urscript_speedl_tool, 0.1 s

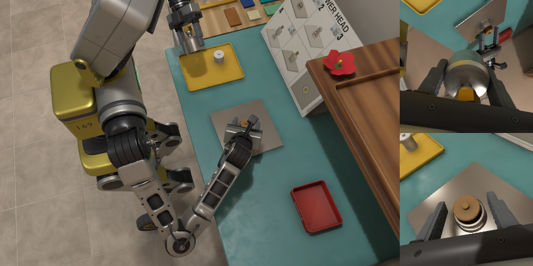R 109 976 508, 21 57 79, 97 0 -25, 63. L -63 843 733, 29 57 -77, 78 -61 -16, 58. Base. Camera 1034, -4 90 44, 100 5 0

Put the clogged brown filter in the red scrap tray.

speedl(in_tool([0.000, -0.004, 0.003, 0.00, 0.00, 0.00]), a=5) # right
rq_move(202) # right
speedl(in_tool([0.000, 0.000, 0.000, 0.00, 0.00, 0.00]), a=5) # left
rq_move(143) # left
set_base([0.000, 0.000, 0.00])
